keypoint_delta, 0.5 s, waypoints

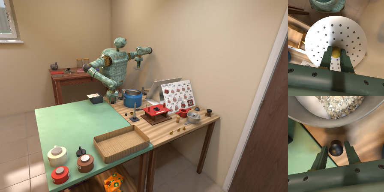R -289 765 1584, 0 100 1, 96 0 26, 42. L -41 479 2103, 0 100 0, 64 0 77, 21. Base. Camera 782, 3 39 92, 100 -6 0

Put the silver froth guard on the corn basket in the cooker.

R503351502500500499500500501 L500500500487499484513499516
